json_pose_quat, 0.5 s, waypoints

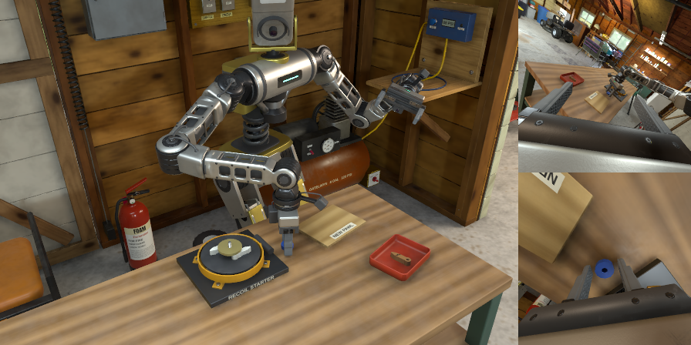R 410 -371 15, 0 0 -100, 71 -70 0, 46. L 431 108 236, 28 -96 -7, -90 -29 32, 110. Base. Camera 1015 -1079 745, -61 62 -49, 73 69 -4
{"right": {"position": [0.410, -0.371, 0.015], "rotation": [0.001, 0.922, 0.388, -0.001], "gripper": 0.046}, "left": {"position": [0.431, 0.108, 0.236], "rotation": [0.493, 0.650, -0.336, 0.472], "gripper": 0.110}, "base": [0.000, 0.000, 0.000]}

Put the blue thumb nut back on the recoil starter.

{"right": {"position": [0.410, -0.371, 0.036], "gripper": 0.025}, "left": {"position": [0.431, 0.108, 0.235]}}
